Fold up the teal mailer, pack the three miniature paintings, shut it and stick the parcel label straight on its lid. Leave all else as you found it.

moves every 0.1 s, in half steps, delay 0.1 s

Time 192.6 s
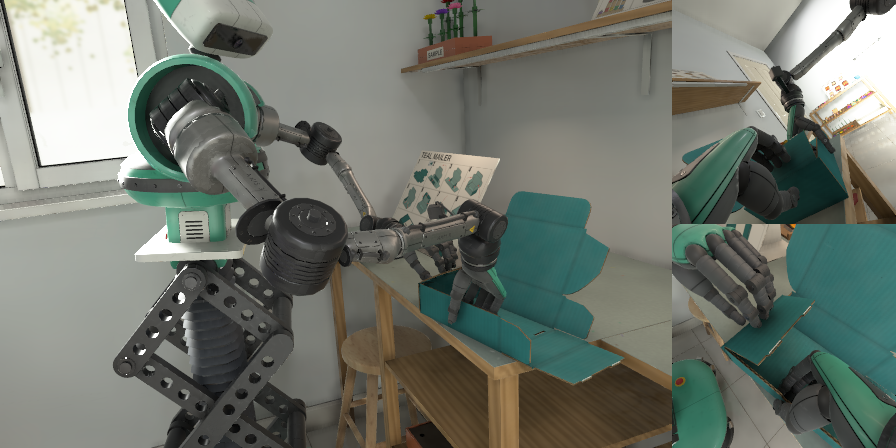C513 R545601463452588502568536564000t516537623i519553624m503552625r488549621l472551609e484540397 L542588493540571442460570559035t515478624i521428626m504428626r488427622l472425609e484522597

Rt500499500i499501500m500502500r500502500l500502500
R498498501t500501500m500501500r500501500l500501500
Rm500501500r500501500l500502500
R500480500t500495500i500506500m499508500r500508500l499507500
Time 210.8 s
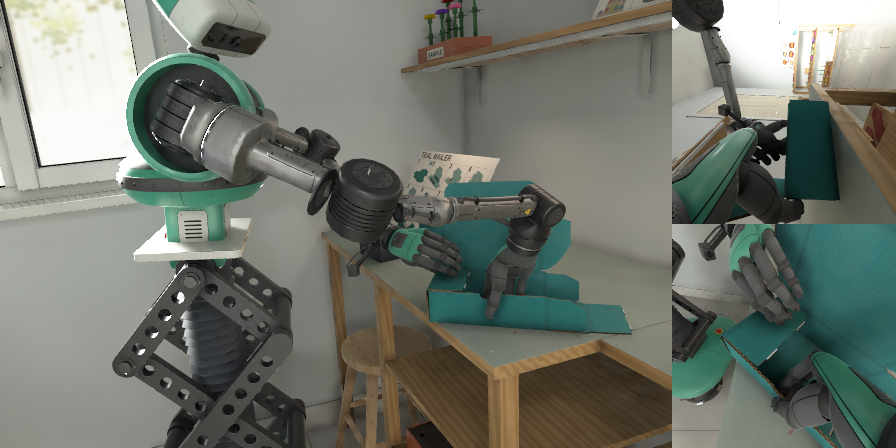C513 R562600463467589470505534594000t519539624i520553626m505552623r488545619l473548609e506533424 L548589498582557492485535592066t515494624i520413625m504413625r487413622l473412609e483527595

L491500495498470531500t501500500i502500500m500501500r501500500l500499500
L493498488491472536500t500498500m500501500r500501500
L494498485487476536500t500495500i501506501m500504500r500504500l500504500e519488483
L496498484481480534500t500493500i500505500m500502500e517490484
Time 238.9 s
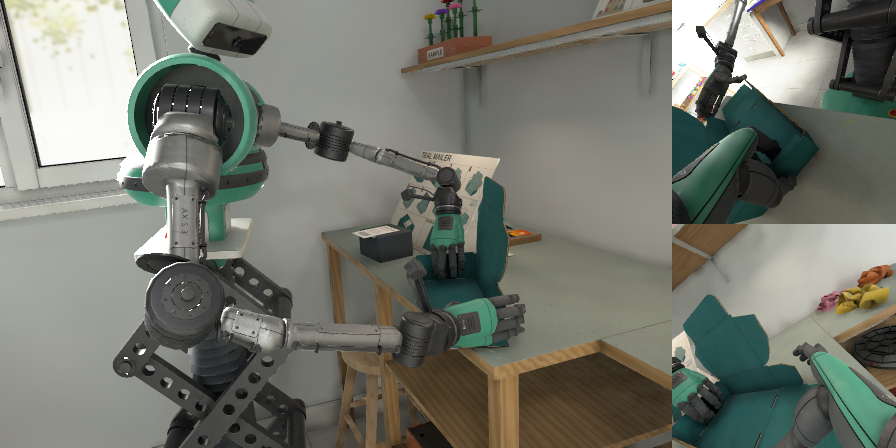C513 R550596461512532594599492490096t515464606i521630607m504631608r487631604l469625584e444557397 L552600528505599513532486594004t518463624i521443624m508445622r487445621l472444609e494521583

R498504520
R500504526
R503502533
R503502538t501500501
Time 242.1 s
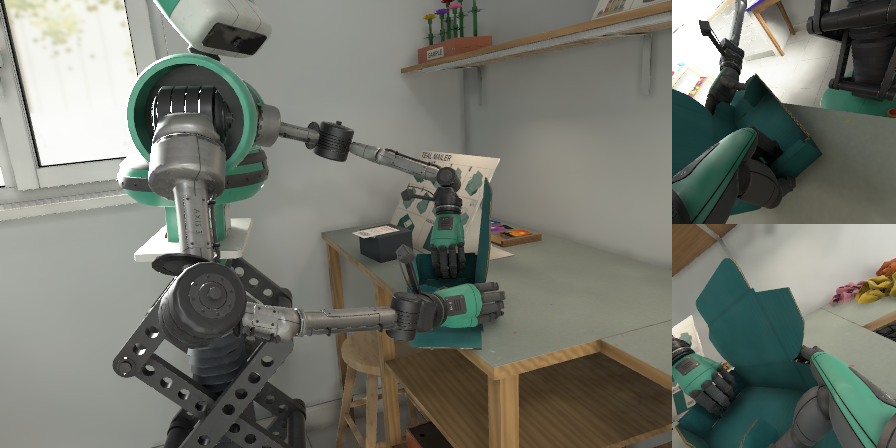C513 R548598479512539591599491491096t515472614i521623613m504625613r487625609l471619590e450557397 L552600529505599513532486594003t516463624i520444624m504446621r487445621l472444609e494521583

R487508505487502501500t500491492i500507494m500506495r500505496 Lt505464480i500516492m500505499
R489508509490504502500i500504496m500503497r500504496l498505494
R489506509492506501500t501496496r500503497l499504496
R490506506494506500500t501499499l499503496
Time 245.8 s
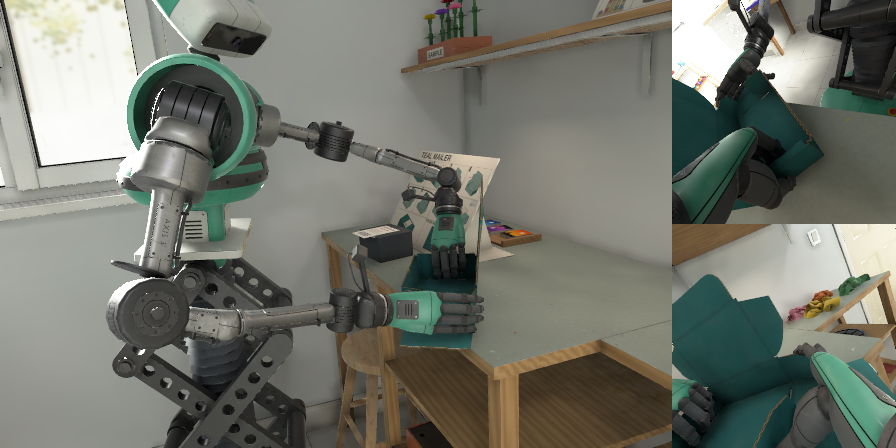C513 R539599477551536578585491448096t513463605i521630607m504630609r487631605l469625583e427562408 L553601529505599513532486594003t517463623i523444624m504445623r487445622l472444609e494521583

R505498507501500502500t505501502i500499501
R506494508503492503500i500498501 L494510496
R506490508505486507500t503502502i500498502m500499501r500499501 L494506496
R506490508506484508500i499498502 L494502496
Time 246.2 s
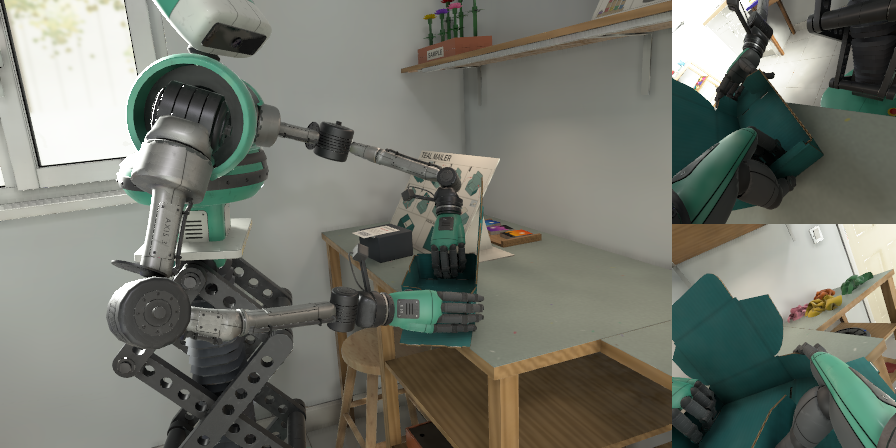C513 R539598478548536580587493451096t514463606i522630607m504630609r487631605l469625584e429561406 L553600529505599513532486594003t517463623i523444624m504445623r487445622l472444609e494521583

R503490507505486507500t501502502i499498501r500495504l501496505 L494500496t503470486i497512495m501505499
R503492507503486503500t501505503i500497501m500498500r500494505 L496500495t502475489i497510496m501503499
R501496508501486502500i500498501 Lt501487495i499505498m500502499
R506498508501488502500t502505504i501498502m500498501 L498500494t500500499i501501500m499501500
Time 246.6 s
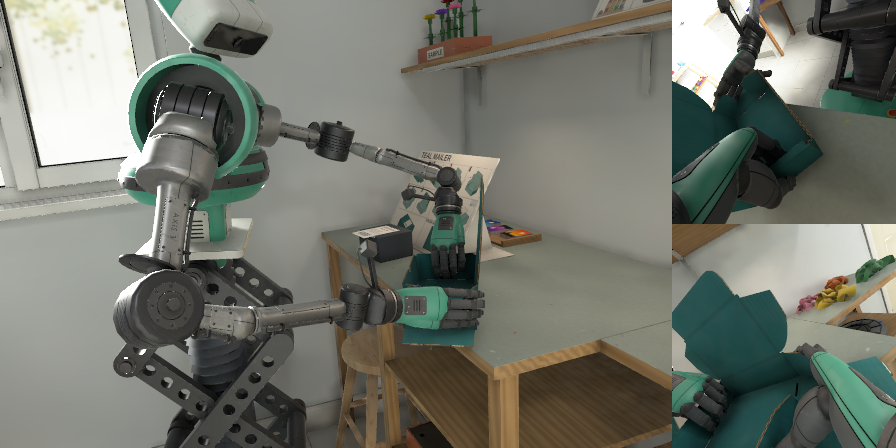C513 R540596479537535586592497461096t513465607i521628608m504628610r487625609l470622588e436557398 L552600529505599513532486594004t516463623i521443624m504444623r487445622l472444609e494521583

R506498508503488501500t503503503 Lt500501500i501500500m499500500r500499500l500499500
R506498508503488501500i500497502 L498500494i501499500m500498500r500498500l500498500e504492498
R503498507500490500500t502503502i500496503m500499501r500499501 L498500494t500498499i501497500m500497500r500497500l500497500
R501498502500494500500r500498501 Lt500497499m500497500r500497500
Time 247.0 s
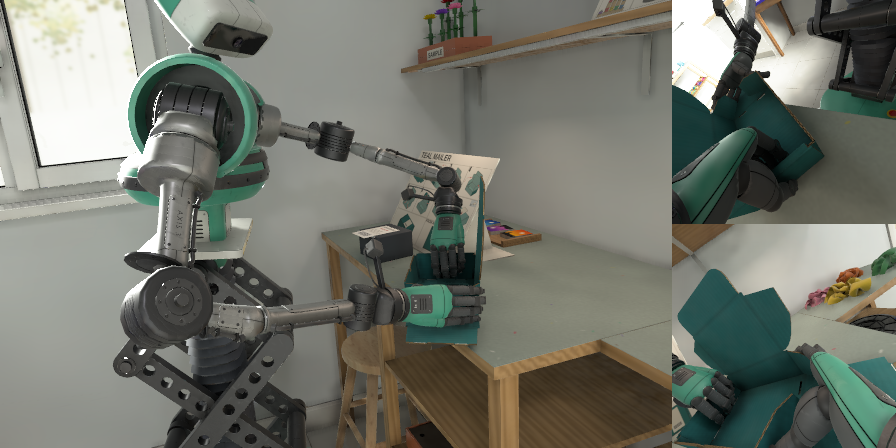C513 R541596480530534589595498469096t515468610i521628608m504627611r487624610l471621588e439557397 L552600529505599513532486594011t517469625i523442624m504444623r487443621l472442609e494520583

R498498501i501495503 Lt500496498i501498500m500499500
R497498499i501495503m500499501r500499501l499499501 Lt499494498l500499500
R499498498500498500500 Lt499493498
R499498498t500501501i502496503 Lt498495499i497498501m501497502r500498500l500497500
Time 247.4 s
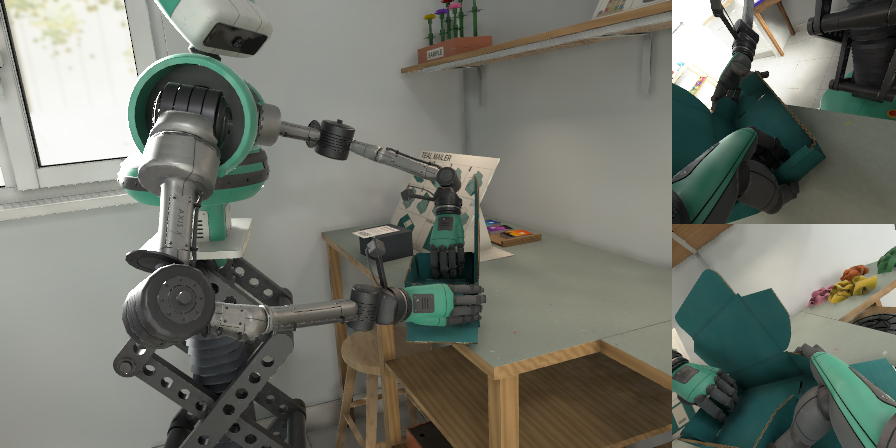C513 R540596480529534590595498470096t515470611i521626610m504626612r487622612l470620589e439556396 L552600528505599513532486594015t517471624i524440624m503442623r487441621l472440609e494520583

R499498498 Lt498491498i497501500m501498501r500502500l500501500
Lt499486497i497505499m500501500
Rt500501501i501496503m500499501r500499500 Lt500484495i499508497m500504498
Lt501487496i500506498m500502499
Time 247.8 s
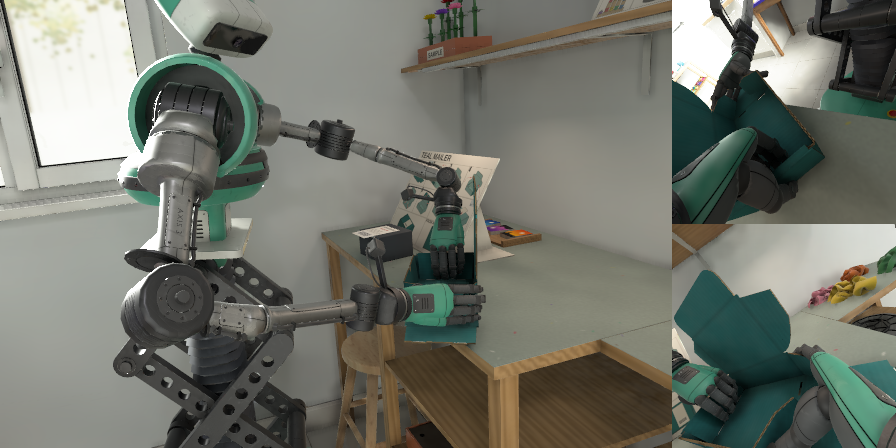C513 R540596480528534590596498471096t515470611i522625610m504626612r487622612l470620589e439556396 L552600528505599513532486594012t516468624i521440625m504441624r487442622l472441609e494520583

Rr500499501l500499501 Lt500491497i500503499m500501500r500501500l501501500
Rt500502502m500499501 Lt499494499i500501500m500499501
Rr500499501 Lt499495499i500500501
Ri501496503m500499501r500498501l500499501 Lt499496500i500499501
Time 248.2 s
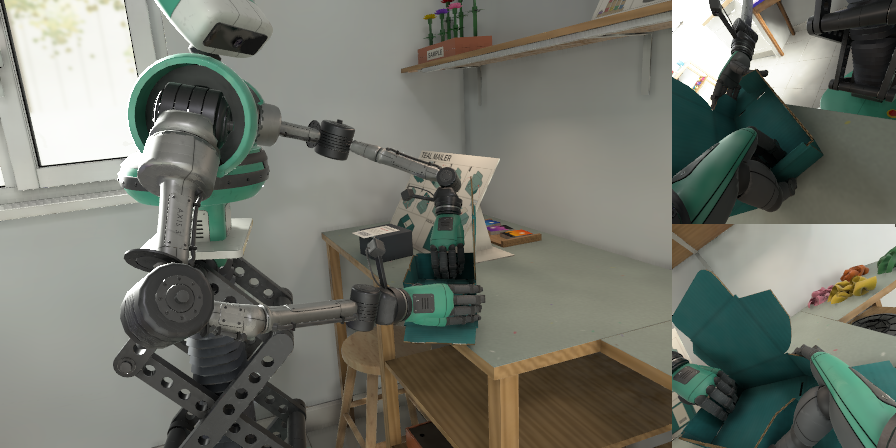C513 R540595479528534590596498471096t515470612i522625611m504625613r487621613l470620590e439556396 L552600529505599513532486594009t516466624i521442624m504442624r487443621l473442609e494520583

Rt500503502i501495503m500498501r500497501l500499502 Lt499496499i500499500
Lt499497499i500499500m500499501
Rl500498502 L501498497t499498499
Rm500498501 L501494497496500502500t500499500i500501500m500500499
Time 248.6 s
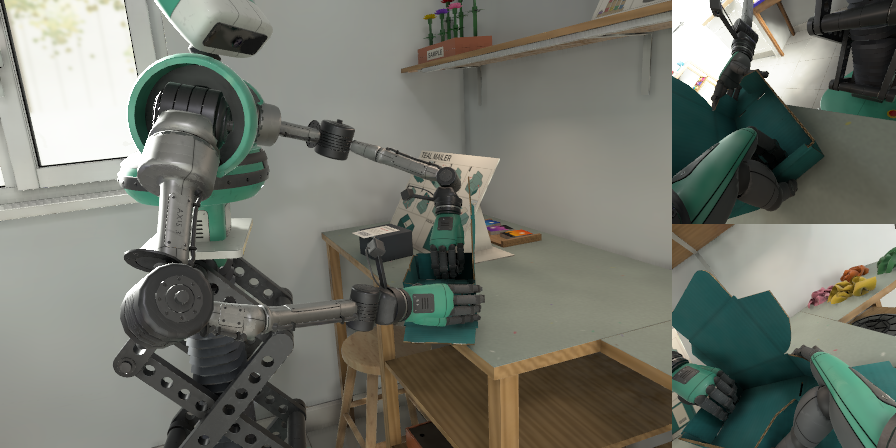C513 R540596480528534590596498471096t515470613i522623612m504623614r487619613l470618592e439556396 L552600528505599513532486594013t516469624i521440625m504441625r487444621l473442609e494520583

L500490496494502502500t500499500i500499500m500499499r500499500l500499500
Rt500504502i500495503r500501500 L500488496493502503500t500500499r500498500l500497500
Rt500503502m500497502 L502488495493502503500t500497499l500499500
L500490496t500497499m500499500r500498500l500498500
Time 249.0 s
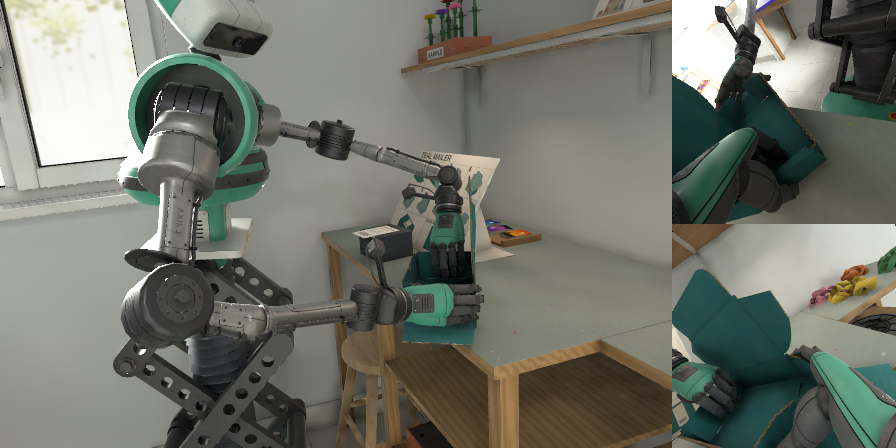C513 R540596480528534590596498471096t515472613i522623613m504622615r487620613l471616593e439556396 L552598528503600509533490594019t517474625i521439625m504440624r487442621l473440609e494520583

L500494494t499499499i500496500m500495500r500495500l500495500
L499494492497500499500t498500499i500492500m500493501r500490500l500492500
L499494492i500492500m500494501l500491500
L498496496498500501500i500494500
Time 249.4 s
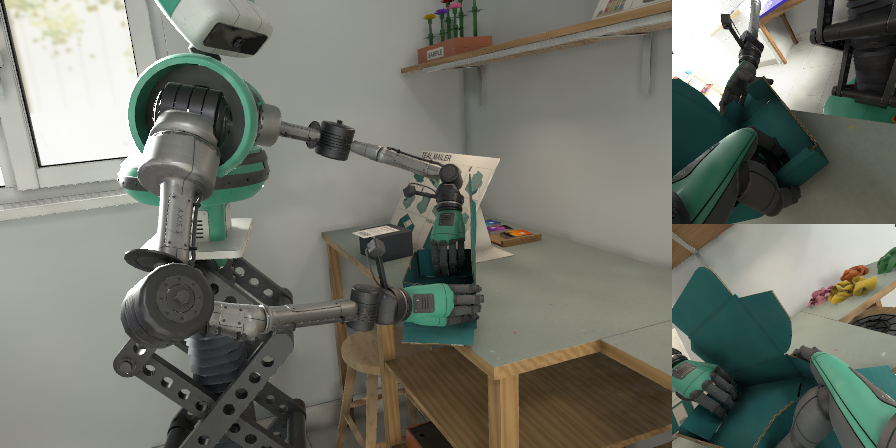C513 R540595480528534590596498471096t515472614i522622613m504621616r487620613l470616593e439556396 L552597527503600507534492594030t516479625i521433625m504434625r487435621l473434609e494520583

Lt498494498i500498500m500498500
Li500501500
Li500499501m500499501
Rl501500500 Lt500489499i500502500m500502500r500503500l500503500
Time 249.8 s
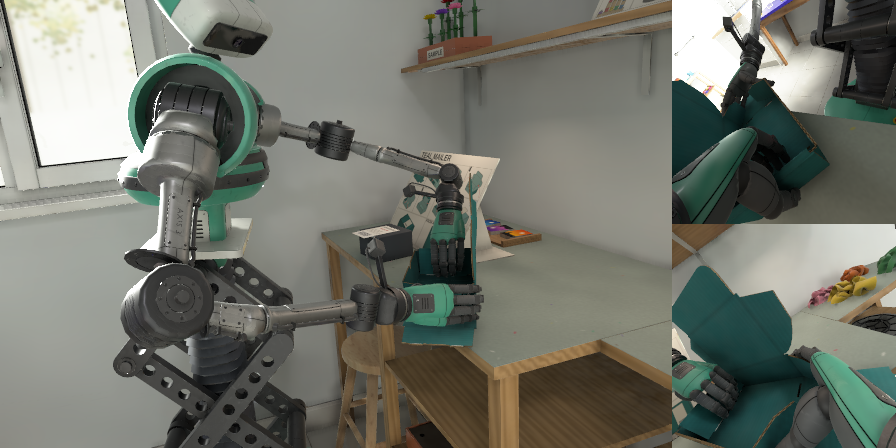C513 R540595480528534590596498471096t515472614i522622613m504621616r487620613l470616593e439556396 L552597527502600507534493594033t516479624i521430625m504431625r487432622l473430609e494520583

Lt501480496i500507498m500504499
Lt502471492i500512497m500507498r500503500l500503500
Rl500501499 Lt501474492i500509497m500505498
Lt501479494i500505499m500503499r500502500l500502500
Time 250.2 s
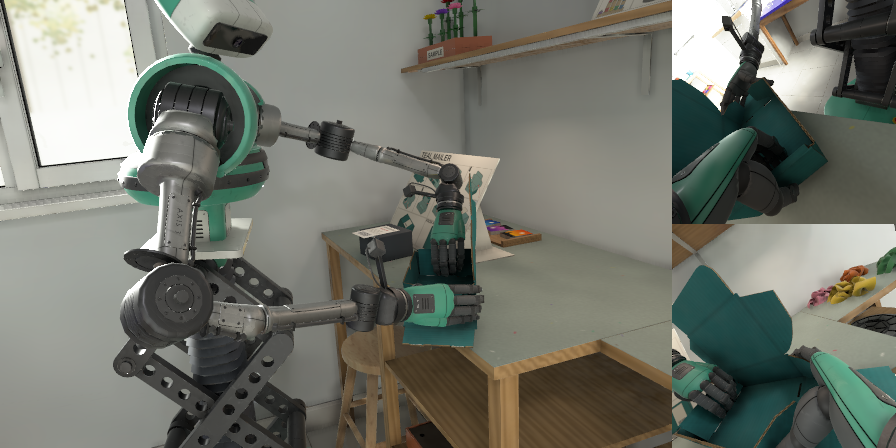C513 R540595479528534590596498471096t514472614i522622613m504621616r487620613l471616593e439556396 L552597527502600507534492594018t516471624i521438623m504437624r487435621l473433609e494520583

Lt500488497i500499501m500500501
Lt499494499i500496502m500498502
R501500508 Lt499496499i500495501m500497501
Rt501502501i501496502 Lt499496499
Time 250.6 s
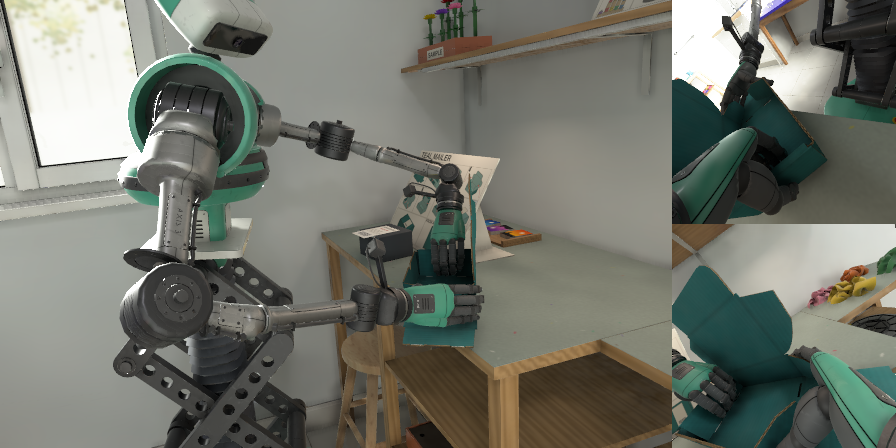C513 R540595479528534590596498471096t514472614i522622613m504621615r487620613l471617593e439556396 L552597527502600507534493594022t516473624i521435625m504436625r487436621l473434609e494520583

R503498507l499501499 Lt499496499i500497500m500498500
Lt499495499
R504498505 Lt499495499
Li500499500m500499500
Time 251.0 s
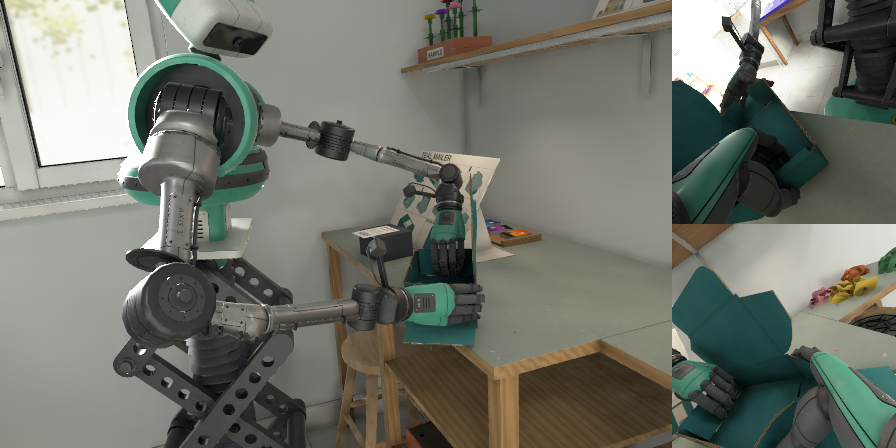C513 R541595480528534590596498471096t515472614i522622613m504621616r487620613l471617593e440556396 L552597527502600507534493594030t516478625i521432625m504434625r487436621l473434609e494520583

Lt500494499
Lt500494499
Lt500493499
Lt500492498i500501500m500501500
Lt500491498
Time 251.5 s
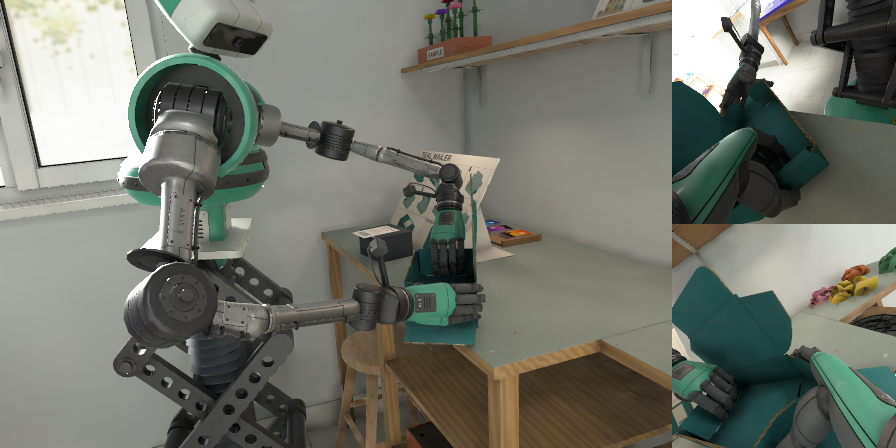C513 R541595480528534590596498471096t515472614i522622613m504621616r487620613l471617593e440556395 L552597527502600507534493594032t516479625i521431625m504433625r487436621l473434609e494520583

Lt500490498
Lt500487498i500502500m500502500
Li500503500
Li500502500
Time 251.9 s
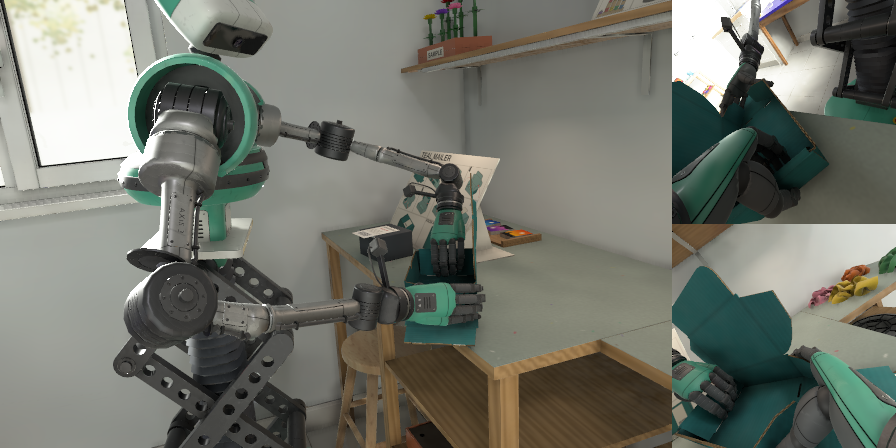C513 R541595480528534590596498471096t515472614i522622613m504621616r487620613l471617593e440556395 L552597527502600507534493594030t516478625i521432625m504434625r487436621l473434609e494520583

R501498508 L499498492t500491498i499500500
R500498511 Lt499492499i500499500m500500499
R501500513 L498498490t499493499m500499500
R501500513 L496498491t499492499i500498500
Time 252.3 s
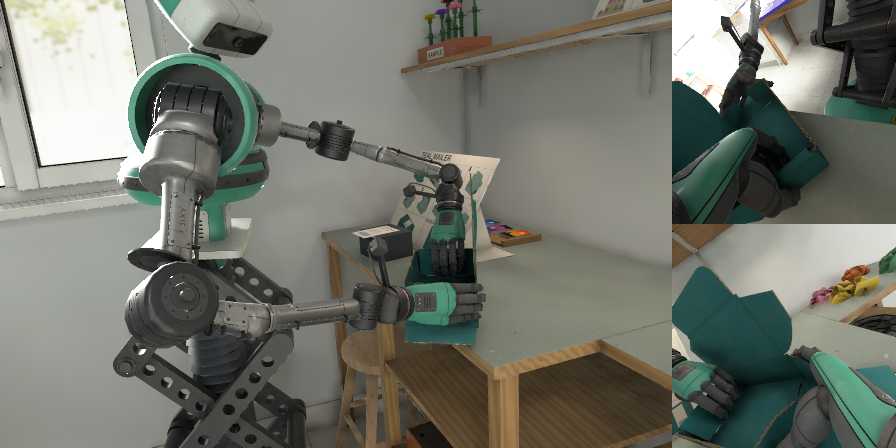C513 R541595480528534590596498471096t514472614i522622613m504621616r487620613l471617593e441556395 L552597527502600507534493594032t516480625i521432625m504434624r487436621l473434609e494520583

R504500514 L495498489m500499501
R501498513 Lt500490498
R500498511 L498498490
Lt500484498i500501500m500501500
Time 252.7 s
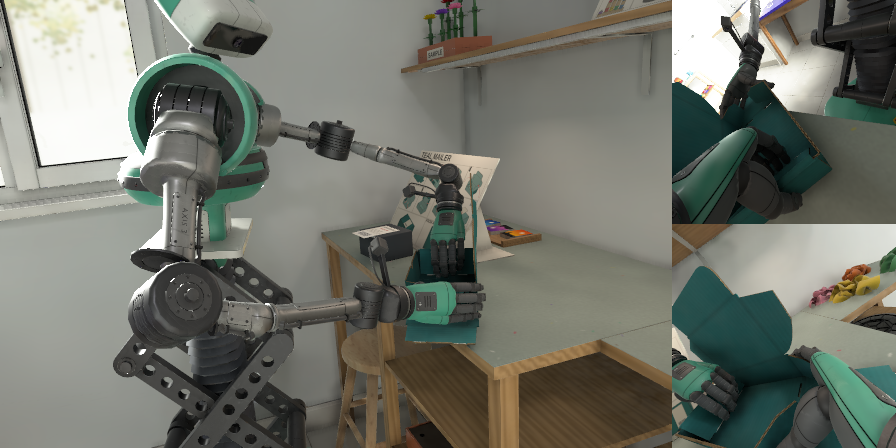C513 R542595481528534590596498471096t514472614i522622613m504621615r487620613l471617593e442556395 L552597526502600507534492594038t515485626i521431625m504433625r487436621l473434609e494520583

Lt500479497i500503499m500502499
Lt501473495i500506499m500504499
Lt501470494i500507499
Lt501472494i500505499m500503499
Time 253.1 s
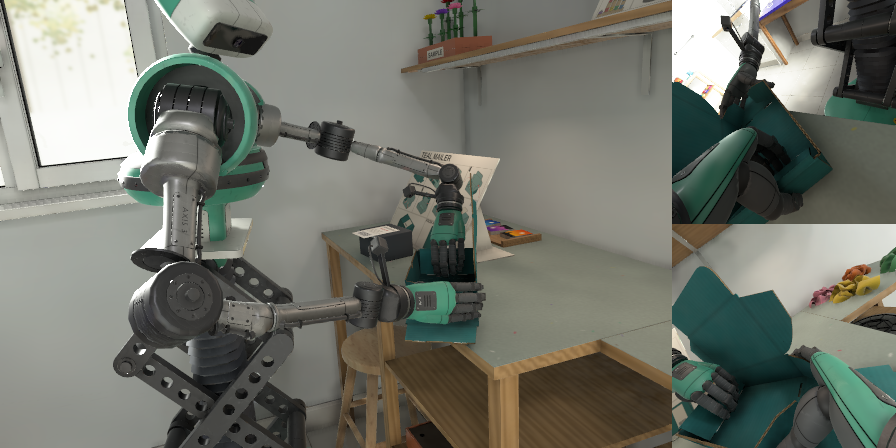C513 R542595481528534590596498471096t514472614i522623613m504622615r487620613l471617593e442556395 L552598526502600507534492594033t516483625i521434624m504435625r487436621l473434609e494520583

Lt499479496i500501500
Rt502502501r500498501l500501499 Lt498485497i500498500m500499500
Lt498489498
L499498492500502500500t499495499i500499500
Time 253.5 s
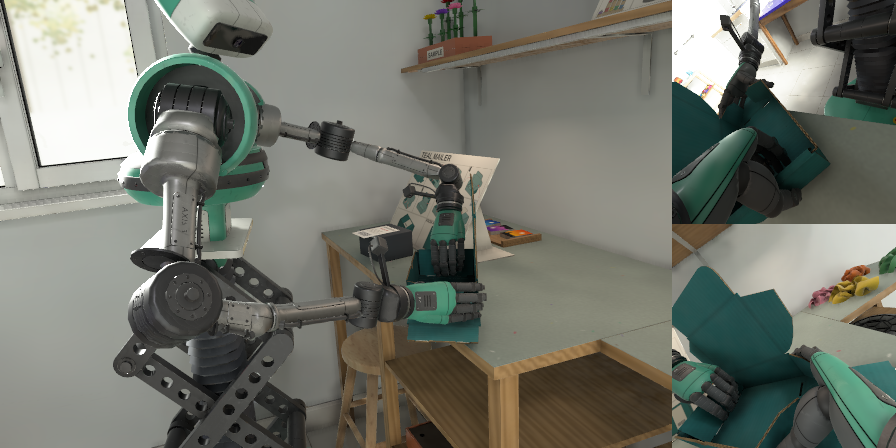C513 R542595481529534589595498470096t514472614i522624612m504623615r487620613l471617593e442556395 L552598527502600507534492594029t517480625i521435624m504436624r487436621l473434609e494520583

R499500509 L502500495502502499500t498493499i500498501m500498501r500497500l500497500
L504504498504504498500t498488499i500498501m500499501r500501500l500501500
R499500503t500502501i501496503r500498501 L504506500505504496500t499479496i500503500m500502500r500502500l500502500
L503506501505504496500t500469492i500510498m500506498
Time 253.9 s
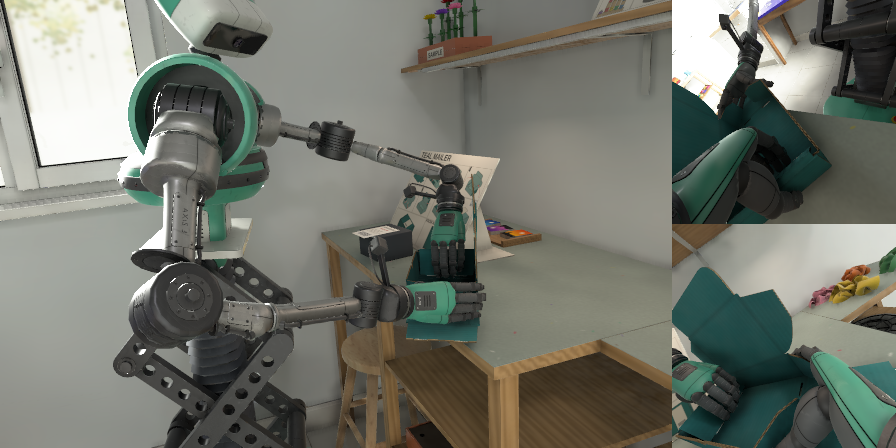C513 R542595481529534589595498470096t515472614i522624612m504623615r487620614l471617593e442556396 L552598527503600508535491593034t517483626i521433625m504435625r487435622l473433609e495520582

L503504503t501463487i500515495m501509496
R498498505 L504504500504502498500t500469489m500505498
R498498505 L504504498504504498500t500472489i499510497m500505499r500503500l500503500
L502502495504504498500t500472487i499508497m500504499
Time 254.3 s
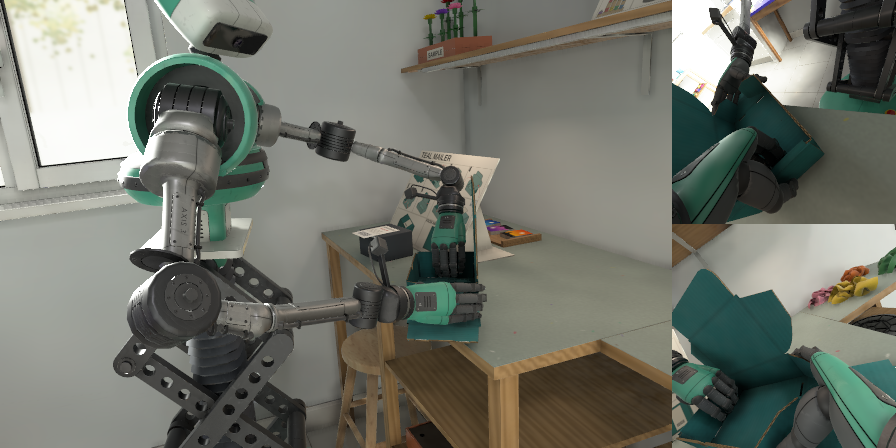C513 R542595480529534589595498470096t515472614i522624612m504623615r487620614l471617593e441556395 L553600529505599512537487592007t518465623i521444622m504443622r487438621l473436609e495521581

Lt500472487i499509497
L500498494t500472486i500511495m500503498
L500498496t501469485i500514494m500506498r500503500l500503500
hold
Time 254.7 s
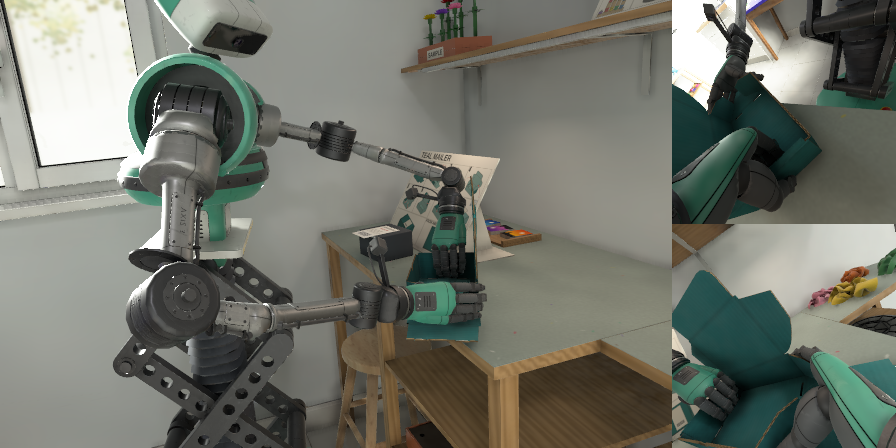C513 R542595480529534589595498470096t514472614i522624613m504623615r487620614l471617593e441556395 L554600529505599513538486591004t518463622i520444622m504445622r487441621l472439609e495521581

L500498496i500515494m501506498r500503500l500503500
Ri500496502 L500498496t500469484
L501498497m501506497
L501496497493500503500
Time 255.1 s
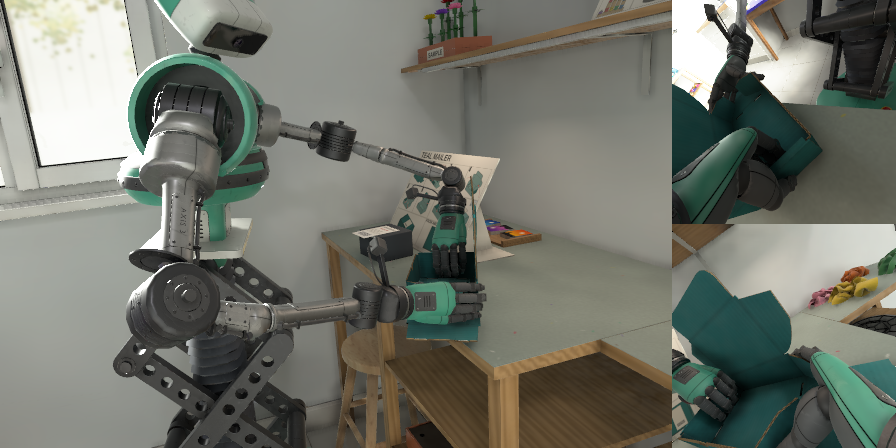C513 R541595481529534589595498470096t514472614i522624612m504623615r487620614l471617593e441556396 L554600530505599513538486592003t519463623i522444623m505446622r487444622l472442609e495520581

L502494499483500507500
L502492499478500509500
L500492500478500509500
L502492499475500508500t499469485m500508497
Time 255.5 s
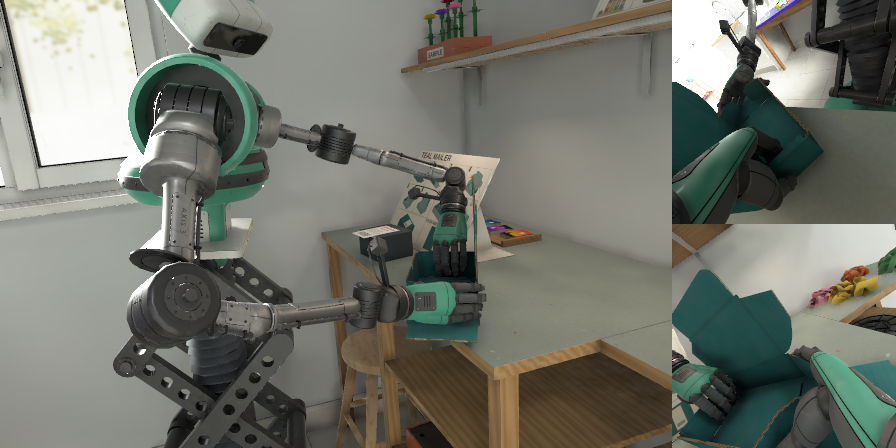C513 R542595481529534589595498470096t515472614i521624612m504623615r487619614l471617593e441556396 L554599530501600502538498592003t519463623i523444623m505445623r487444622l472442609e495522580

L501494497475500508500
L500496496483500507500t499470485m500509495
hold
Rt498502501i501497502m501496502 L500496494
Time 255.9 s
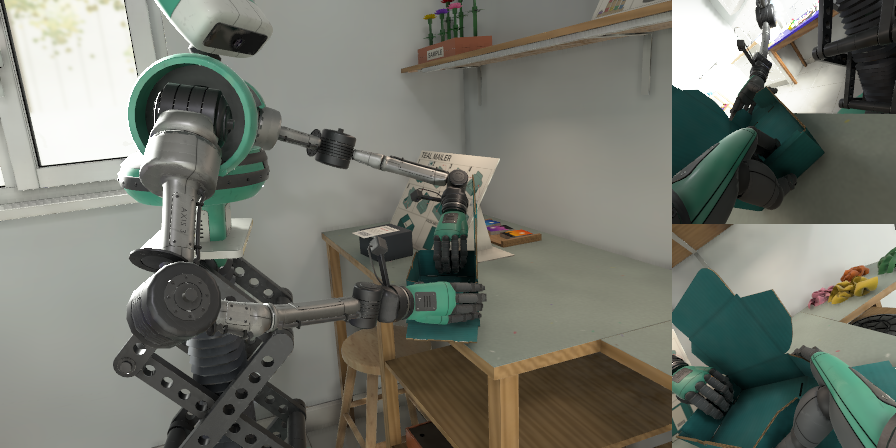C513 R542595481529534589595498470096t516472614i521624612m504623615r487619614l471617593e441556395 L554599530496599489537512592003t519462623i523443624m505445623r487444622l472442609e495525578

hold
hold
R484488467490508498500t499501501i500498501m500497501 L499498492504502498500t498471486m499510494
R471478434480516493500t500501501i499496503m500498501r500503498l501502498e463456453 L495500489509502496500
R464470428473522487500t501501500i499496502e447458461 L496500491513500495500
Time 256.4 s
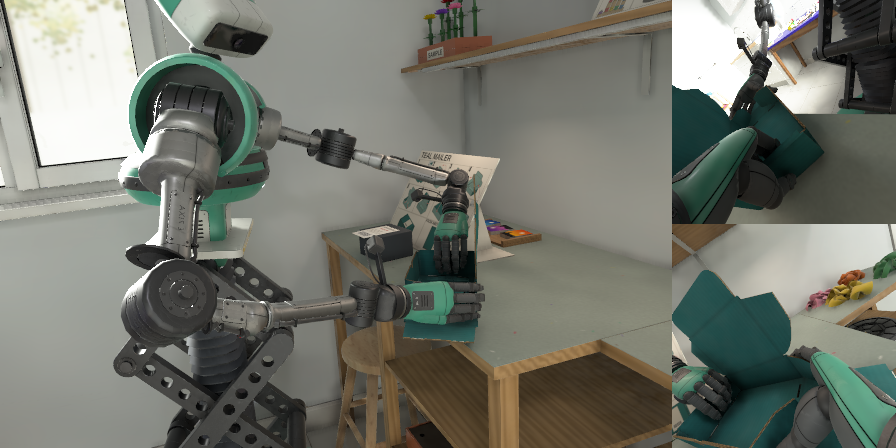C513 R539593474534539585593494465096t514473614i522622614m504621616r487619614l471617592e438551390 L554599529497600492539509592003t518461622i523443624m504444624r487444622l472442609e495525578

R463472459475520480500t501502501i499497502m500498502r500499501l501498502e445480488 L496502495513500495500t500473486i497517492m501512492
R463472509476516478500t500504502i500497501m500499500e454506515 L497500499509500496500t498479491i497514494m502511494
R463474552478514479500t500511505i500494503m500497501r500494504l500494505 Lt498484494i499511496m502510495
R481480584486510482500t500503502i500496503m500496503l500496503
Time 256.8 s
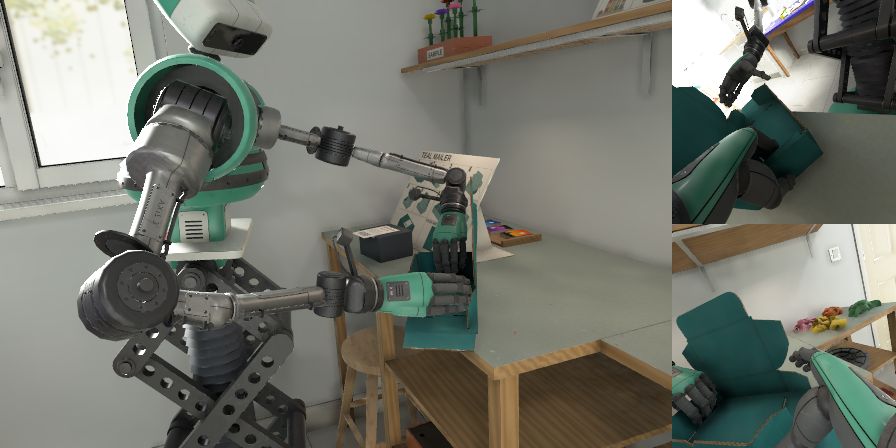C513 R532588473549547573587476457096t515478617i521617616m504619617r487618615l472614595e429551391 L554599529499600499539501592003t517462623i520442624m505444623r487444622l472442609e495524580

R500490595492504486500t500503503i500496504m500494505r500495503l500495504 Lt498483493
R514498602496502491500t500504503i500495504m500494505r500498501l500498501 Lt498480492i499513495m500511494r500502500l500502500
R517502603496502495500t500506502i500497501m500499500r500497502l500498502
R525506602495504498500t500497498i500497502m500498501r500499501l500498501
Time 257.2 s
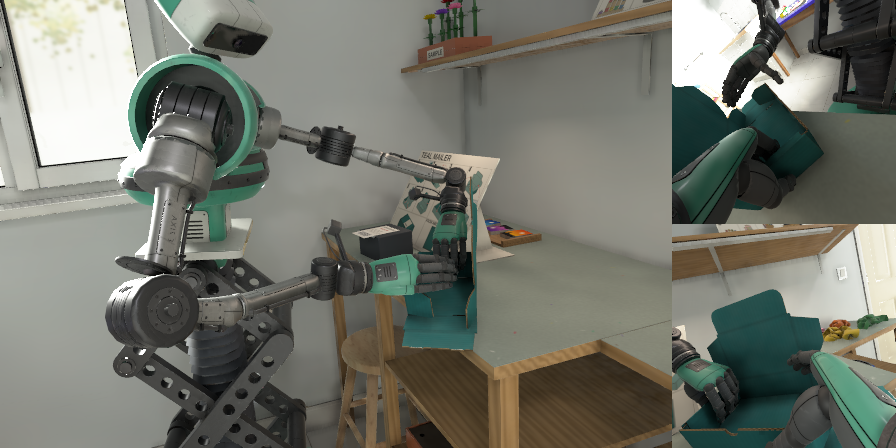C513 R534587493555547569584467456096t515484621i521612621m504613622r487613618l472610598e433563407 L554599529499600499539501592003t517462623i521443624m504445623r487445622l472444609e495524580

R533510595t500500501i500494504m500493504r500493504l500494504
R535510559497502499500t500506504i500490505m500489505r500490503l500492505 L498500501
R534508519t500512505i500493503m500488503r500488502 L496500500502500499500
R532504493t500507503i500496502m500496501r500493501l500494504 L496500500m501512493e499490507
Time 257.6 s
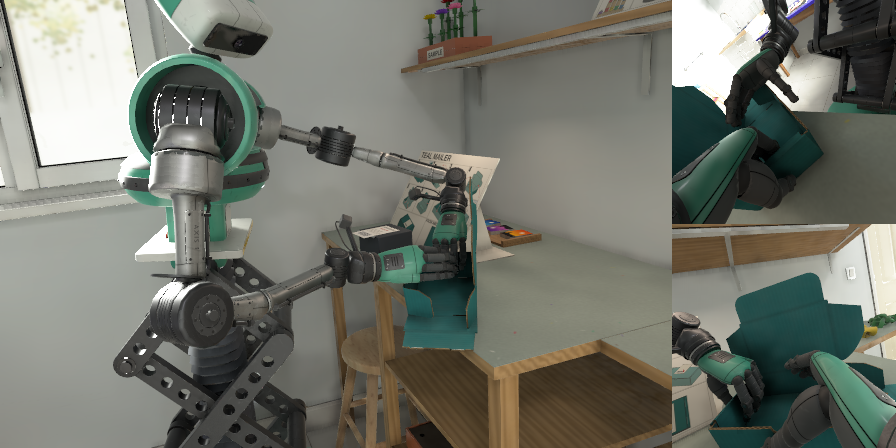C513 R539589506556548568583466456096t515486622i521605625m504605625r487605621l472603603e438568419 L553599529499600499539502592003t517462623i520443624m503445623r487446622l472444609e495524580

R530502490t500503501i500496501m500496500r500496500 L495498498504500498500
R521500493t500506502i500495502m500499500r500497500l500496502 L496500500509500496500t498478491i500514494
R509502496t501520504i500490502m500495500r500497500 L495504498517500493500t498474489i500516493m503511493
Rt501527504i500490502m500495500 L497504497520500492500t498470486i500518492m503511493
